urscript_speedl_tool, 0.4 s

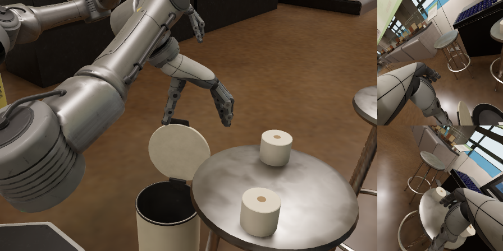R 18 375 704, 0 100 0, 100 0 9, 104, tips 9 -10 133, 25 112 135, 7 113 135, -11 113 131. L -23 345 1162, 0 100 0, -100 0 -9, 104, tips 9 10 133, 25 -112 135, 6 -113 135, -11 -113 131. Camera 1296, 1 49 87, 100 -1 0

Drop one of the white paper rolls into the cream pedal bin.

speedl(in_tool([0.000, -0.001, 0.070, 0.00, 0.00, 0.00]), a=5) # right
rq_move(0) # right
set_thumb([0.000, 0.000, 0.000]) # right
set_index([0.000, 0.000, 0.000]) # right
set_middle([0.000, 0.000, 0.000]) # right
set_ring([0.000, 0.000, 0.000]) # right
speedl(in_tool([0.001, -0.002, 0.069, 0.00, 0.00, 0.00]), a=5) # left
rq_move(0) # left
set_thumb([0.000, 0.000, 0.000]) # left
set_index([0.000, 0.000, 0.000]) # left
set_middle([0.000, 0.000, 0.000]) # left
set_ring([0.000, 0.000, 0.000]) # left
